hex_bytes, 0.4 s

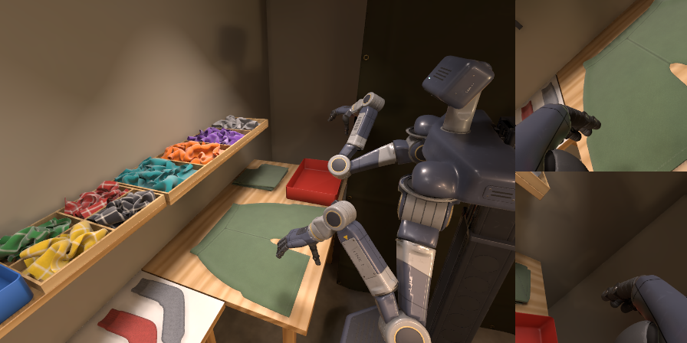R 378 414 1259, -8 91 41, -51 -39 77, 96, tips 15 -12 123, 21 106 124, 4 106 125, -13 107 122, -28 105 102. L 98 634 623, 0 100 0, 88 0 -48, 96, tips 15 12 123, 21 -106 124, 4 -106 125, -13 -107 122, -28 -104 102. Base. Camera 801, -3 46 89, 100 6 0

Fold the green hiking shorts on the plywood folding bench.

A8798068D63A6976A40008008008008008008008008008008008008008008008007F87F38098008008000008008008008008008008008008008008008008008008007FA801801
